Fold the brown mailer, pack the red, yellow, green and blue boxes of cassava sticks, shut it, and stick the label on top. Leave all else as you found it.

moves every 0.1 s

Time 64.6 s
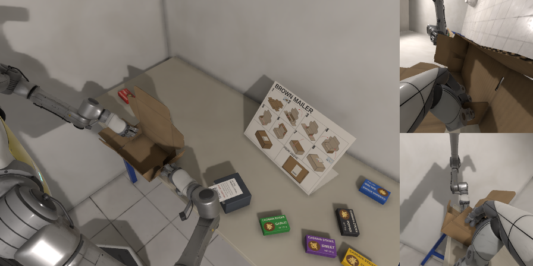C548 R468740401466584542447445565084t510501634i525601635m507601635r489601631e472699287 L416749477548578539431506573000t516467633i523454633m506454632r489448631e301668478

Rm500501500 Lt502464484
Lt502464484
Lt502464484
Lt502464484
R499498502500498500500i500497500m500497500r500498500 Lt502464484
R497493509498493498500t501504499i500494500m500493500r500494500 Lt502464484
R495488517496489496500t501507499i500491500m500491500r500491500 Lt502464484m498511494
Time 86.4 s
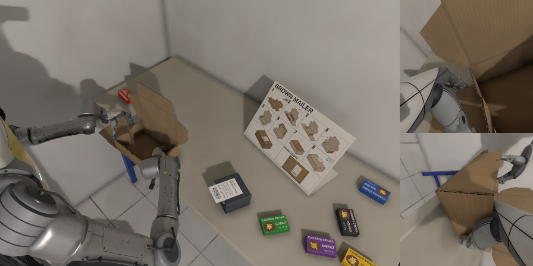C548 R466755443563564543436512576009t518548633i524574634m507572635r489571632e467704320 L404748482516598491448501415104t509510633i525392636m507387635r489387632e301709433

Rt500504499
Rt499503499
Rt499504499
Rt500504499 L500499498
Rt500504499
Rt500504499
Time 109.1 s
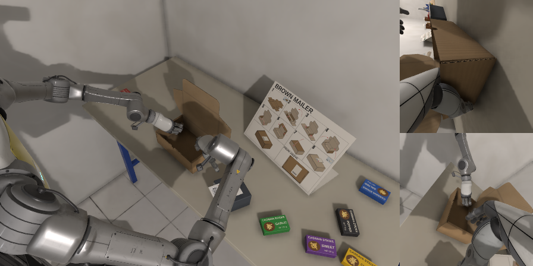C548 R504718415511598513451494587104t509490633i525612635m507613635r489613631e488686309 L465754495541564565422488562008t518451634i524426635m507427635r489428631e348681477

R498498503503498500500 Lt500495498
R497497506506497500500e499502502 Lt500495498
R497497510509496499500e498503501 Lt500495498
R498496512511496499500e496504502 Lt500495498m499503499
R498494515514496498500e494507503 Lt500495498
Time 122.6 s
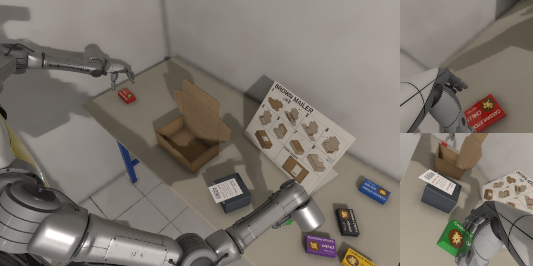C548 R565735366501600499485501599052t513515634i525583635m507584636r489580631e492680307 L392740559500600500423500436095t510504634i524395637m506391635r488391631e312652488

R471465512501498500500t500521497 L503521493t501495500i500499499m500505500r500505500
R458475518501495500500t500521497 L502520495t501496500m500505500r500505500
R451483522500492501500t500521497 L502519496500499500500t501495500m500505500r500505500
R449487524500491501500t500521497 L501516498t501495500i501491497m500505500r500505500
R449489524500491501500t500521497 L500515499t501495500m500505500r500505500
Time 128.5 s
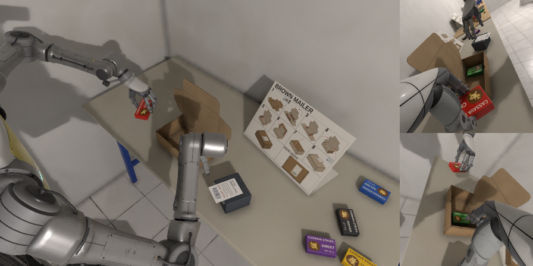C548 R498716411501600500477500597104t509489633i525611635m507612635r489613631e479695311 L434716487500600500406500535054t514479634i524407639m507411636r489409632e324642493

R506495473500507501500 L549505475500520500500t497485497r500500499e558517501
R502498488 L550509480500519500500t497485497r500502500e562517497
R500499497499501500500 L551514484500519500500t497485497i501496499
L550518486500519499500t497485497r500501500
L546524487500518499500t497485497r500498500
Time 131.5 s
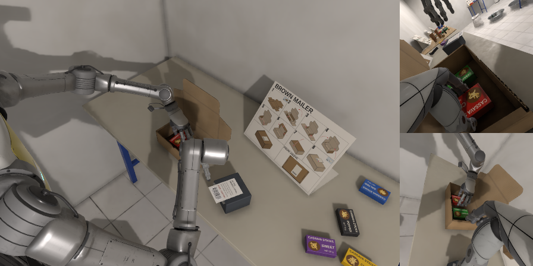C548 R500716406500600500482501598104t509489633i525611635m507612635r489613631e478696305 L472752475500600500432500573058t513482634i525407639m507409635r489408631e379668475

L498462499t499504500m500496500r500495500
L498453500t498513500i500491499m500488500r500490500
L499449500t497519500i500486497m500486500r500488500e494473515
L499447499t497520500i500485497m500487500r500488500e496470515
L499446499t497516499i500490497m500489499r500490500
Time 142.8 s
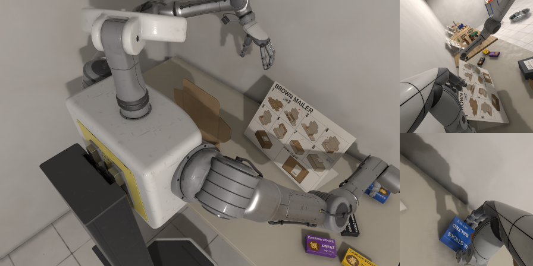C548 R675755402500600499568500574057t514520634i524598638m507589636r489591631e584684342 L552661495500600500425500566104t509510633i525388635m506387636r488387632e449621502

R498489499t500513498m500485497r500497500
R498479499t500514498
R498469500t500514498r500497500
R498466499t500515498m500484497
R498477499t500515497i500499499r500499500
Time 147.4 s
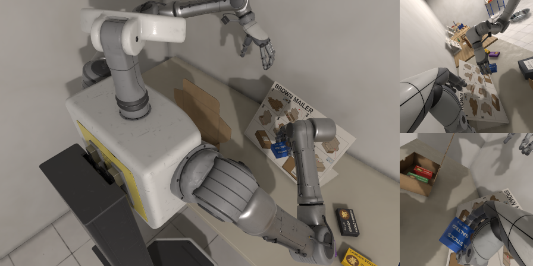C548 R580715425500600500470500595056t513519634i524595637m506587636r490588632e574698323 L552661495500600500425500566104t509510633i525388635m506387636r488387632e449621502

Rt496517497
R500500500t496517497
Rt496517497r500499500
R500500499t496517497
Rt495517497
Rt495517497
Rt495517497
Rt495517497 B494504500
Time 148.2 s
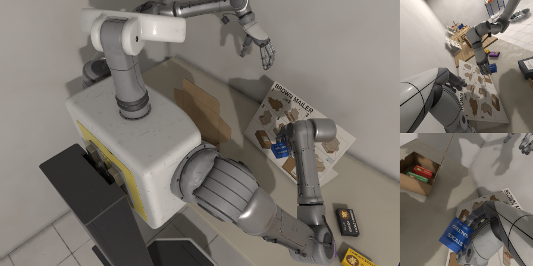C548 R581716425500600500470500595056t513519634i524595637m506587636r490588632e574698323 L552661495500600500425500566104t509510633i525388635m506387636r488387632e449621502

Rt495517497 B485511500
Rt495517497 B474520499
Rt495517497 B464527499
Rt495517497 B456533499
Rt495517497 B451536500
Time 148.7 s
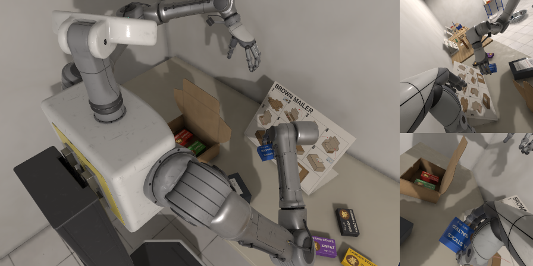C548 R563715422500600500470500595056t513519634i524595637m506587636r490588632e555698320 L534661492500600500425500566104t509510633i525388635m506387636r488387632e431621499

Rt495517497 B448538499
Rt495517497m501484496 B448538499
Rt495517497 B451536499
Rt494517497 B458531500
Rt494517496 B465526500
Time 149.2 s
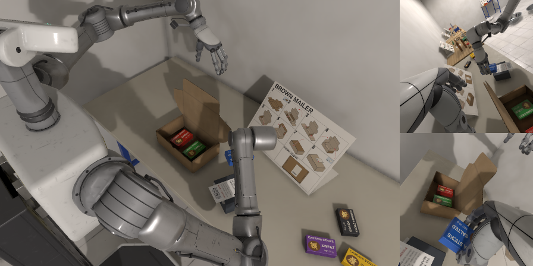C548 R531715417500600500471500596056t513519634i524595637m508587636r490588632e524698315 L503660487501600500425501567104t509510633i525388635m506387636r488387632e401621494

Rt494518496 B475519499
Rt494518496 B486511499
Rt494517497
Rt494517497
Rt494517497
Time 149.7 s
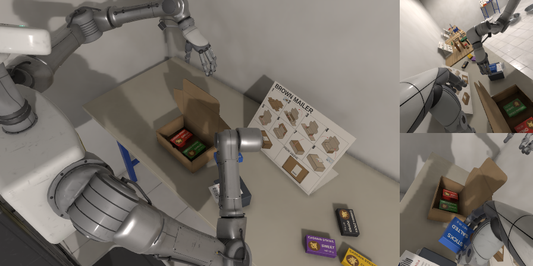C548 R523716416500600500471500596056t513519634i524595637m508587636r490588632e516698314 L495661486500600500426501567104t509510633i525388635m506387636r488387632e393621493

Rt494517497
Rt495518497
Rt495518497
Rt495518497
Rt495517496
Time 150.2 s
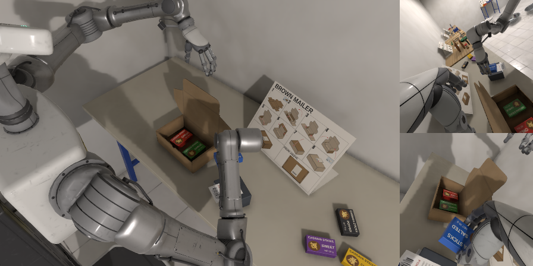C548 R523715415500600500471500596056t513519634i524595637m508587636r490588632e516698314 L495661486500600500425501567104t509510633i525388635m506387636r488387632e392621493

Rt495517496
Rt495517496
R499500497t495517497 L496499498
R498508486t495517497 L484503497500496499500
R496515480500498500500t495517497 L471509495499493498500
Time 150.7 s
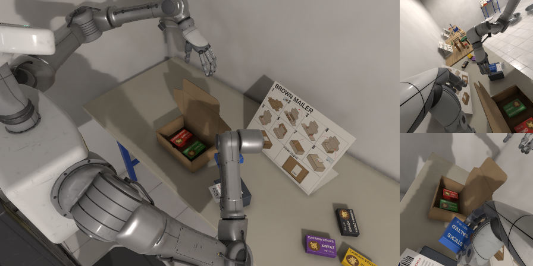C548 R524717414500600500471500596056t513519634i524595637m508587636r490588632e515699311 L493662486501600500424501565104t509510633i525388635m506387636r488387632e390621494

R485514498500494500500t495517497 L460513494499490497500
R473509523500490500500t495517497 L454515494499489496500
R467505539500488500500t495518497 L451517495498488496500
R467504543500488500500t495518497 L450519496498488496500
R469502543500488500500t495517497e495498546 L450518494498487496500e440496492
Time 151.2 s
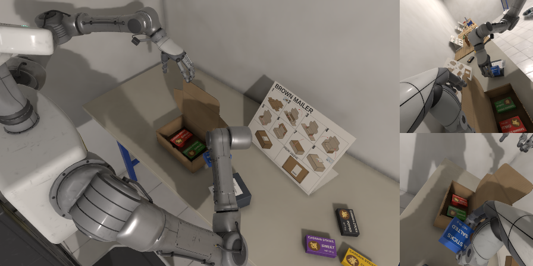C548 R512723424500600499455500589056t513519634i524595637m508587636r490588632e514699321 L471670483507600499413507549104t509510633i525388635m506387636r488387632e359624495

R469502541501488500500t495517497e493497547 L451518492498487497500
R468502540501488500500t495517497 L452520494498488497500
R468503539501488500500t495517497 L454524498499488497500
R470508539501488500500t495517497 L460529506499487496500
R473516537501489500500t495517497 L467534513499487496500
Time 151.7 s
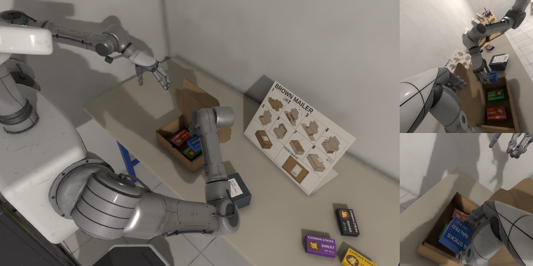C548 R495725446500600499437501577056t513519634i524595637m508587636r490588632e510696345 L447682483515599499405514527104t509510633i525388635m506387636r488387632e330620487

R480529527t495517497 L475538520498488497500
R488538516501498500500t495517497 L481540524499488497500
R495539505t495517497 L484540526499487496500
R499533500t495517497 L485539526500487496500
R500526497t495517497 L485538525500488496500
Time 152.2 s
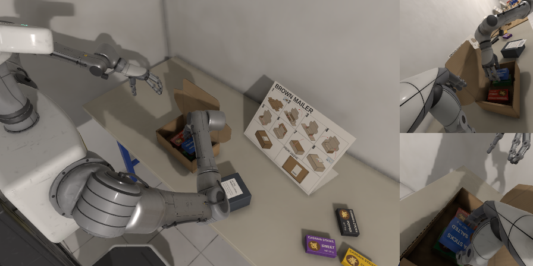C548 R489743455500600499432500573056t513519634i524595637m508587636r490588632e503698352 L437702496521598500402521504104t509510633i525388635m506387636r488387632e321628482

R500518497t495517497 L486537525500488497500
R500510498t495517497 L488534523500489497500
Rt495517497m499484496 L490529519500491497500
Rt495517497 L494517511500494498500
Rt495518497m499485496
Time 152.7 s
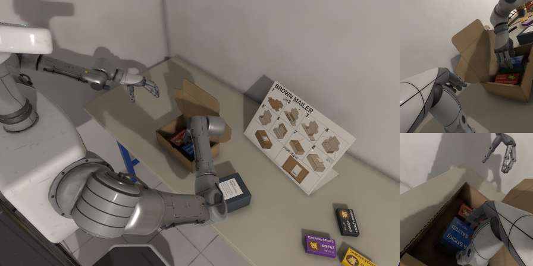C548 R489748455500600500432500574056t513519634i524595637m507587636r490588632e502699352 L431718507526597502404526488104t509510633i525388635m506387636r488387632e317642478

Rt495518497
Rt495518497
Rt495517497
Rt495517497
Rt495517496 L501499498
Rt495518496 L502498498
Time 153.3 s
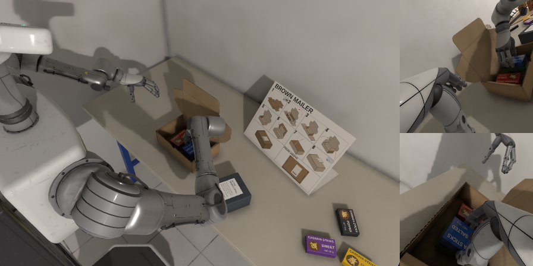C548 R489748455500600500432500574056t513519634i524595637m507587635r490588632e502699351 L431718507526597503404526487104t509510633i525388635m506387636r488387632e317643478

Rt495518496
Rt495517497
Rt495517497
Rt494517497
Rt497509499m500492499
R500498499t500501500m500499500r500500501
R500497499t500499500i500501500m500501500r500501500
hold
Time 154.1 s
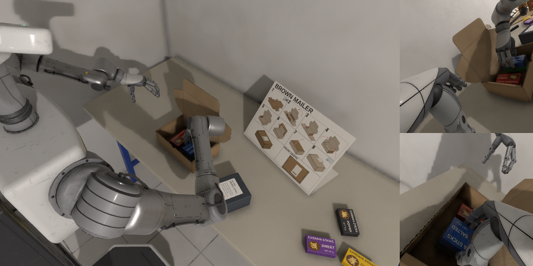C548 R489748455500600500432500574058t513517634i524595637m507588636r490589632e502699352 L432718507526597503404526487104t509510633i525388635m506387636r488387632e317643478

R500489498i500502501m500501500r500502499
R500474498t500499500r500502500
R502461496t499495500i500505501m500505500r500505500
R506454491t498486499i500510498m500513499r500510500e512492500
R513458481t497483500i500512498m499514500r499512500
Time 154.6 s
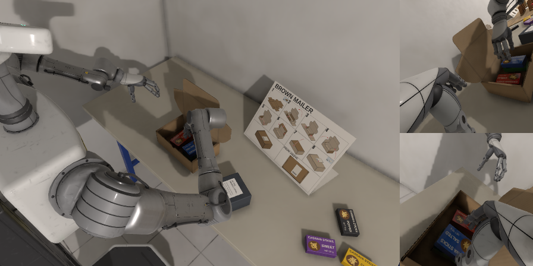C548 R490734453500600500432500574070t512511634i524601638m507594636r490594632e506697351 L432718507526597503404526487104t509510633i525388635m506387636r488387632e317643478

R522469469t497484500i500510498m499513500r499513500
R530481459t498487500i501506499m499510500r499512500
R533489455t499490499m500509499r500510499
R533493453499503500500
R533495453499508500500i500501500m500503500
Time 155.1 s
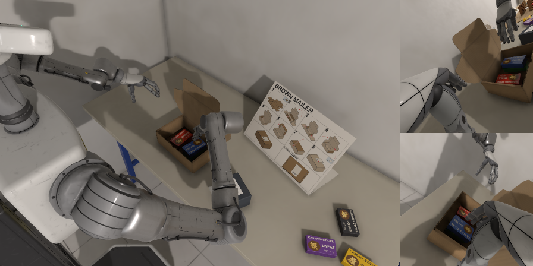C548 R504724434501600501434500575104t509490633i525611635m506612635r489612631e515696333 L432718507526597503404526487104t509510633i525388635m506387636r488387632e317643478

R533495454499512501500r500501500e505504455
R533495454500514501500
R534496454499514500500
R536497455499514500500
R538499458499514500500
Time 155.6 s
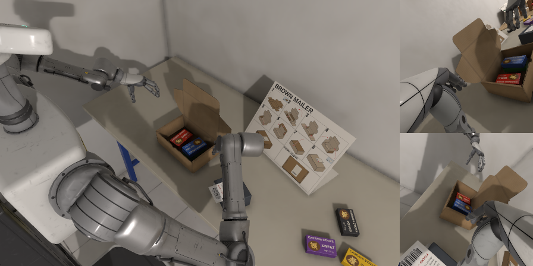C548 R522721411500600500453500588104t509490633i525611635m506613635r489613631e517697309 L431718507526597503404526487104t509510633i525388635m506387636r488387632e317643478

R540501460500514500500e498497464
R541503462500514500500e497497469
R542505464499514500500e498496473
R544506466499514500500e499494477
R545506467500514499500
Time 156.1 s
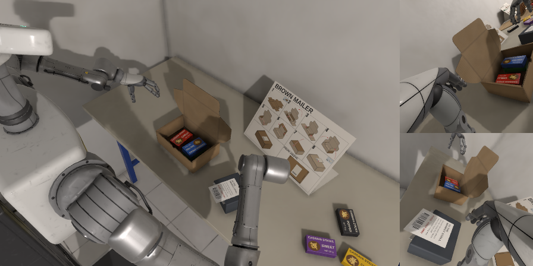C548 R543723392499600500477500597104t509490633i525611635m506613635r489613631e516695292 L432718507526597503404526487104t509510633i525388635m506387636r488387632e317643478

R545506468500514499500
R545506467499514499500
R544506468499514500500
R544506468500514499500
R544506468500514499500e500497493
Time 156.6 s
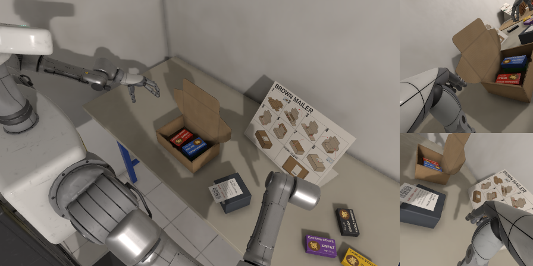C548 R567727376499600500502500600104t509490633i525611635m506613635r489613631e516691283 L432718507526597503404526487104t509510633i525388635m506387636r488387632e317643478

R544505467500514499500
R544505467500515499500
R544506468500515499500
R544506468499514499500
R544506468499514499500
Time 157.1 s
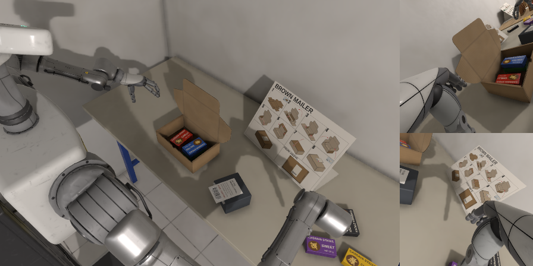C548 R588730361499600501526500597104t509490633i525611635m506613635r489613631e518688281 L432718507526597503404526487104t509510633i525388635m506387636r488387632e317643478

R544505468500514499500
R544505468500514499500
R544505469500514499500
R543506469499514499500
R543505469499514499500
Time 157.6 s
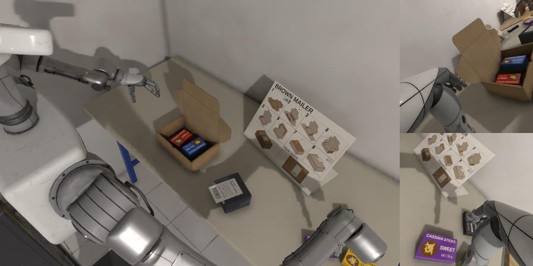C548 R612733344499600501549500587104t509490633i525611635m506613635r489613631e524683284 L432718507526597503404526487104t509510633i525388635m506387636r488387632e317643478

R543505469500514499500
R540504472500513499500
R535504476499511498500
R525502482499508498500
R511500492
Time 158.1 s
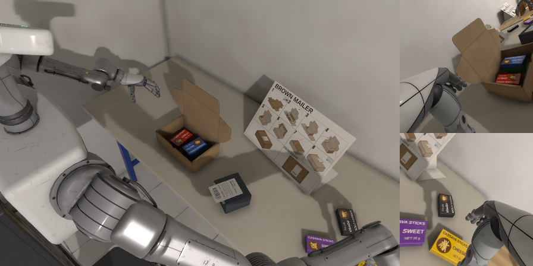C548 R633737328499600501568500573104t509490633i525611635m506613635r489613631e533674294 L432718507526597503404526487104t509510633i525388635m506387636r488387632e317643478

R502498498499501499500
R498499500
hold
hold
hold
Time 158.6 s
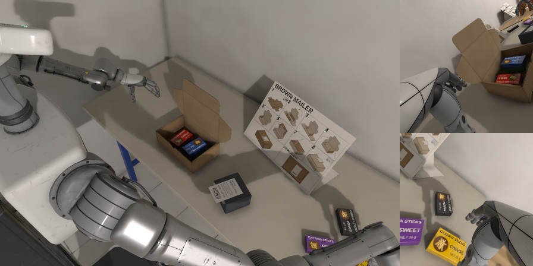C548 R634737328500600500569500573104t509490633i525611635m506613635r489613631e533674295 L432718507526597503404526487104t509510633i525388635m506387636r488387632e317643478

R498499501
hold
R498498500
hold
hold
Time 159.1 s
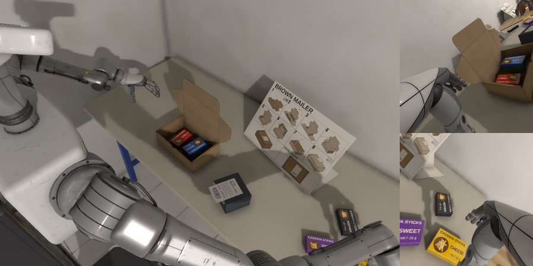C548 R634736328500600500569500573104t509490633i525611635m506613635r489613631e533674295 L432718507526597503404526487104t509510633i525388635m506387636r488387632e317643478

R497507502498499497500t501505501i499500500m500498500r500498500
R495516505496497495500t501508501i500497500m500495500r500495500
R494521506495497494500r500495500
R494519505495497494500t501505500i500497500m500495500r500495500
R495518503496497495500t501504500i500496500m500495500r500494500
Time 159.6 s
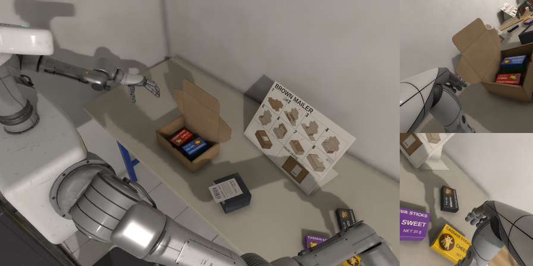C548 R632745330508599493565500576092t510498634i525607636m506607635r489607631e530679295 L432718507526597503404526487104t509510633i525388635m506387636r488387632e317643478

R497517503497498497500t501504500i500496500m500495500r500494500
R498517501498499498500t501505500i500496500m500495500r500494500
R499515500t501505500i500496500m500495500r500494500
R499514500t501505500i500496500m500495500r500494500
R498512500t501505500i500496500m500495500r500494500
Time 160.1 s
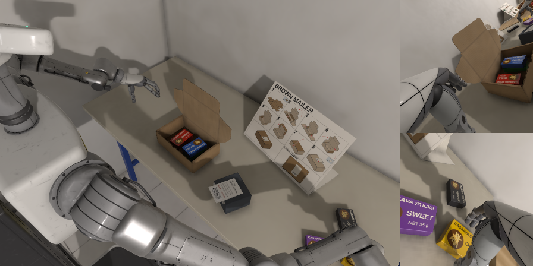C548 R632753331511599491564500577079t511505634i525600636m506600635r489598631e529681299 L432718507526597503404526487104t509510633i525388635m506387636r488387632e317643478

R498507499t501505500i500496500m500495500r500494500
Rt501504500i500496500m500495500r500495500
Rt501504500i500496500m500495500r500495500
Rt501504500i500496500m500495500r500495500
Rt501504500i500496500m500495500r500495500
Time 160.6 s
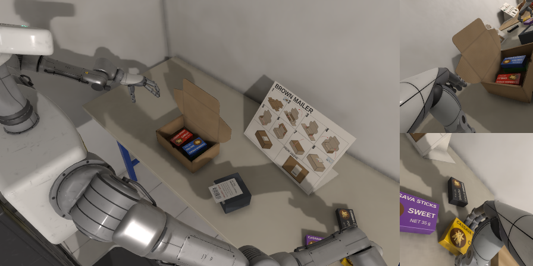C548 R632755331511599491564500577064t512512634i524594636m506591635r489589631e530681300 L432718507526597503404526487104t509510633i525388635m506387636r488387632e317643478

Rt501504500i500496500m500495500r500495500
Rt501504500i500496500m500495500r500495500
Rt501504500i500496500m500495500r500495500
Rt500499500i500496500m500495500r499500500
Ri500495500m501500500r500501500
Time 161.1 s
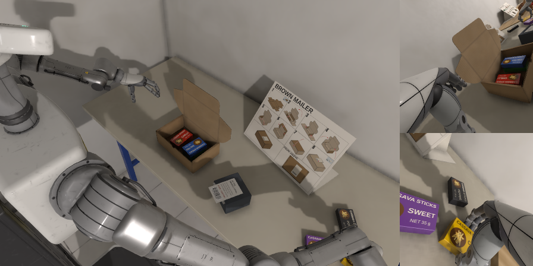C548 R632755331511599491564500577057t512513634i524588636m506585636r489585631e530681300 L432718507526597503404526487104t509510633i525388635m506387636r488387632e317643478

Ri500495500
Ri500495500m500501500
Ri500499500
Rt501509499i500497499m500497499r500499500
Rt501517499i500493499m500495499r500498500
R499497500t502522497i499489498m500494498r500497500
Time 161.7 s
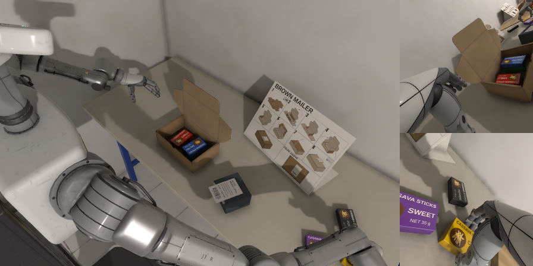C548 R632755331511599491564500577054t513515634i525584635m507585635r489585631e530681300 L432718507526597503404526487104t509510633i525388635m506387636r488387632e317643478

R499489500t501520498m500494499
R499479499t501520497i499487498m500492499r500497500
R498470499t501520497
R498468499t501520497r500497500
R499477500t501521497
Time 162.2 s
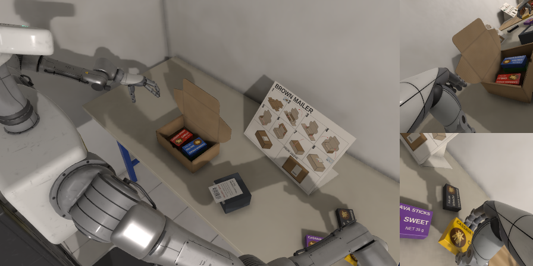C548 R632745331511599490564500577052t513516634i525584635m507584635r489585631e528681294 L432718507526597503404526487104t509510633i525388635m506387636r488387632e317643478

Rt501521497
Rt501521497r500497499
Rt501521496
R498496500t501521496
R495479500t501521497
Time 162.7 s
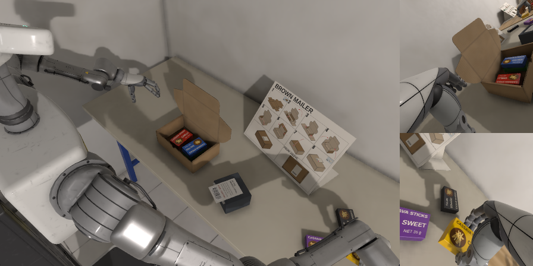C548 R632743331511599491564500577052t513515634i525584635m507584635r489584631e529680293 L432718507526597503404526487104t509510633i525388635m506387636r488387632e317643478

R490463503t501521497
R476463511t501521497
R462473520501499500500t501521497
R452485525501495501500t501521497
R449490527500491501500t501521497
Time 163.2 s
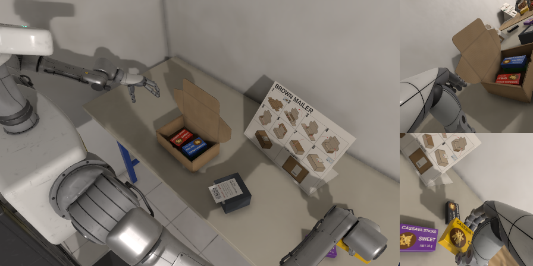C548 R618728338512599491562500578052t513515634i525583635m507584635r489584631e521684281 L432718507526597503404526487104t509510633i525388635m506387636r488387632e317643478

R449493527500488501500t501521497e483513488
R449494527500486501500t501521497e485511491
R449494527501485501500t501521497
R449493526501485501500t501521497
R449493526500485501500t501521497
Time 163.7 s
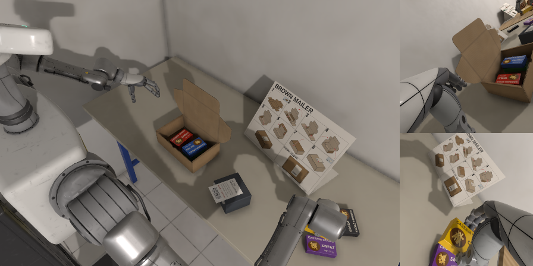C548 R592725353514599494542500591052t513515634i525583635m507584635r489584631e513689275 L432718507526597503404526487104t509510633i525388635m506387636r488387632e317643478

R449494527500484501500t501521497
R449494527500484501500t500521497
R449493527500485502500t500521497
R449493526501485502500t500521497e497506504
R449493526501485501500t500521497e497507507
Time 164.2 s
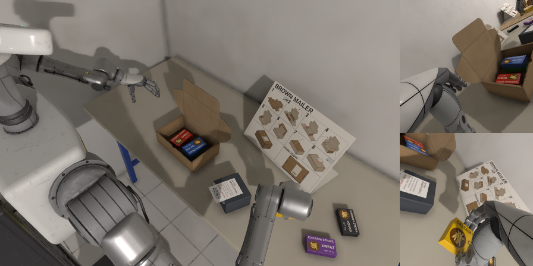C548 R567721367514599497516500599052t513515634i525583635m507584635r489584631e510691273 L432718507526597503404526487104t509510633i525388635m506387636r488387632e317643478

R449494526500485501500t500521497e499506509
R449493527500485501500t500521497
R450494528500485501500t500521497
R451495530501485501500t500521497
R454496533501485501500t500521497
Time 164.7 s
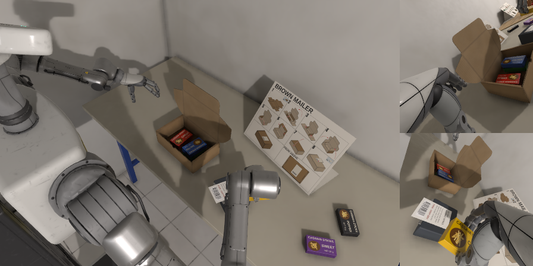C548 R541719382515599501490500599052t513515634i525583635m507584635r489584631e510694279 L432718507526597503404526487104t509510633i525388635m506387636r488387632e317643478

R456498536500485501500t500521497e506509532
R460500540500485501500t500521496e507509539
R463501543500485501500t500521496e507508543
R466502545501485501500t500521497e507506545
R467502545501485500500t500521497e506505547
